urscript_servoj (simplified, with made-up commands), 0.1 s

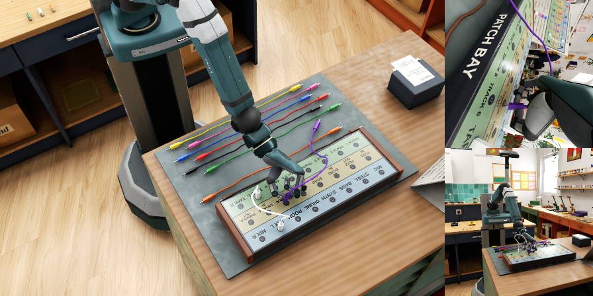R joints -16 54 94 -27 -63, 743 166 87, 68 -37 -64, 48 88 0, 0, tips 15 35 106, 27 55 107, 6 45 63. Torso joints 706. Base. Camera 1245 -136 1147, -56 17 -81, 38 92 -7
servoj([-0.2716, 0.9338, 1.6456, -0.4783, -1.1060])
rq_move(255)
set_thumb([0.015, 0.035, 0.106])
set_index([0.027, 0.055, 0.107])
set_middle([0.006, 0.045, 0.063])
set_torso([0.706])
set_base([0.000, 0.000, 0.0000])

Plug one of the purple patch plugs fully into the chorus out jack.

servoj([-0.2747, 0.9315, 1.6447, -0.4455, -1.0810])
set_thumb([0.019, 0.045, 0.101])
set_index([0.021, 0.047, 0.102])
set_base([0.000, 0.000, -0.0001])
